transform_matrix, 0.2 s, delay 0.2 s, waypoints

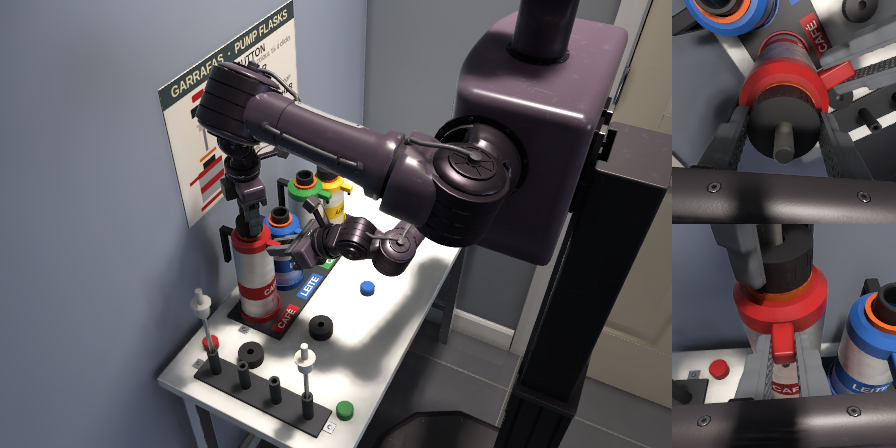R 475 47 234, 87 2 -49, 3 -100 0, 17. L 536 47 284, 0 0 -100, -82 58 0, 54. Base. Camera -57 784 1111, 35 -66 -67, -88 -47 0
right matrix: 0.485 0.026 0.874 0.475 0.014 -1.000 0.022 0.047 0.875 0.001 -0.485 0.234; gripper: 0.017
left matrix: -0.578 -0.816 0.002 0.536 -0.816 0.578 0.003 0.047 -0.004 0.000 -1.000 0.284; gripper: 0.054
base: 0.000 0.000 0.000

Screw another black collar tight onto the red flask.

right matrix: 0.486 0.026 0.873 0.475 0.012 -1.000 0.023 0.047 0.874 -0.001 -0.487 0.234; gripper: 0.000
left matrix: -0.992 -0.125 0.002 0.535 -0.125 0.992 0.000 0.048 -0.002 0.000 -1.000 0.284; gripper: 0.044
base: 0.000 -0.001 0.000
